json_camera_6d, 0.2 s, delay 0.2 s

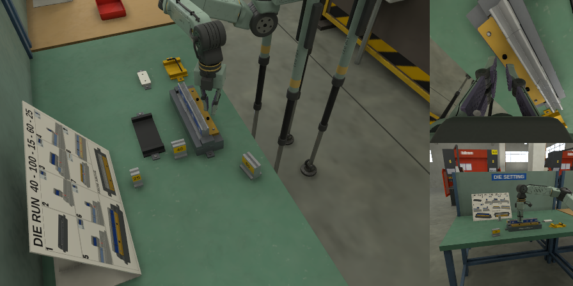R -14 -117 1073, 0 67 74, -97 -17 15, 15. Base. Camera 824, 0 -66 -75
{"arm": {"position": [-0.014, -0.117, 1.073], "rotation": [-0.231, 0.725, -0.649, -0.973, -0.172, 0.154], "gripper": 0.015}, "base": [0.000, 0.000, 0.000]}

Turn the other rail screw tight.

{"arm": {"position": [-0.019, -0.103, 1.084], "rotation": [-0.230, 0.725, -0.649, -0.973, -0.171, 0.155], "gripper": 0.015}, "base": [0.000, 0.000, 0.000]}
